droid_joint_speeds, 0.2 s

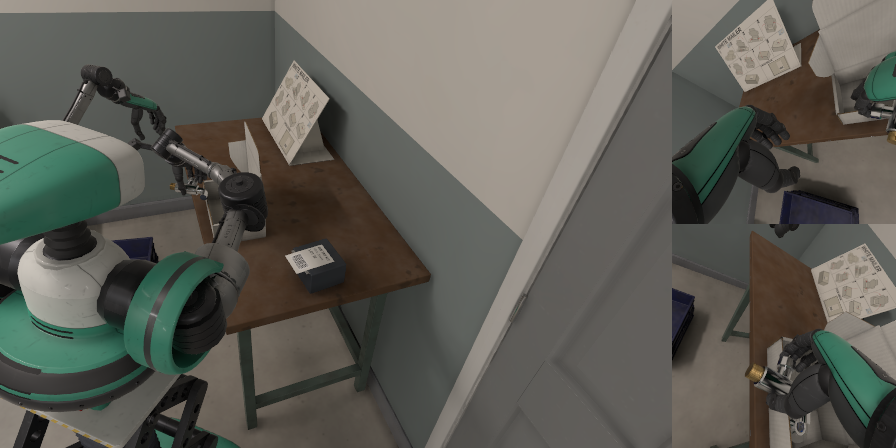R joints 102 -6 -95 64 66 -70 64, 563 172 1017, 0 -1 -100, 98 21 0, 53, tips 16 15 124, 21 82 125, 4 84 126, -12 77 121, -27 79 109. L joints 73 38 -22 71 58 -94 -13, 624 328 1124, 0 0 -100, -92 40 0, 41, tips 15 -18 124, 21 -75 125, 4 -75 125, -13 -75 122, -28 -77 109. Torso joints 272. Base. Camera -328 -552 1771, 75 21 -63, 33 -94 8

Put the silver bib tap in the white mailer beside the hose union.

[0.00, 0.01, 0.00, 0.01, 0.00, 0.00, 0.00, 0.60, 0.000, 0.000, 0.000, 0.000, 0.000, 0.000, 0.000, 0.000, 0.000, 0.000, 0.000, 0.000, 0.000, 0.000, 0.000, 0.00, 0.00, 0.00, 0.01, 0.00, 0.00, 0.01, 0.57, 0.000, 0.000, 0.000, 0.000, 0.000, 0.000, 0.000, 0.000, 0.000, 0.000, 0.000, 0.000, 0.000, 0.000, 0.000, 0.000, -0.011, 0.129, -0.23]
